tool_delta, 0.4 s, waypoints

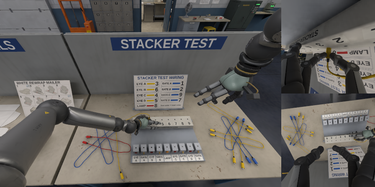R 345 355 309, 0 100 0, -100 0 0, 23, tips 0 -21 145, 23 103 129, 0 19 146, -23 103 129. L 59 716 441, 51 62 59, -76 1 65, 6, tips 0 13 144, 23 -78 145, 0 -10 146, -23 -87 141. Base. Head 0 45. Camera 792, 0 71 71, 100 0 0

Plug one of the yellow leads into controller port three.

R498499501500500500501t500500499i500500500m500500500r500500500 L500500499500501500502t500501500i500500500m500499500r500500500 B500500500
